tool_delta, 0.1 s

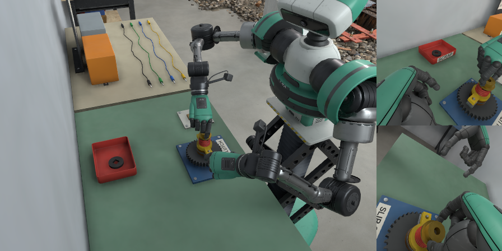R 66 726 820, 2 100 1, 8 1 -100, 18, tips 14 22 124, 16 67 125, 7 45 63, -10 43 56, -22 42 51. L 105 690 653, 5 74 67, 100 -1 -7, 44, tips 15 -6 124, 15 -87 126, 6 -43 74, -10 -40 66, -22 -39 59. Base. Camera 869, 1 65 76, 100 -1 0

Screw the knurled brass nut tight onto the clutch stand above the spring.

R501500501500500500485t503511498i501491498m500500501r500500500l500500500 L500500500t500500500i500500500m500500500r500500500l500500499 B500500500
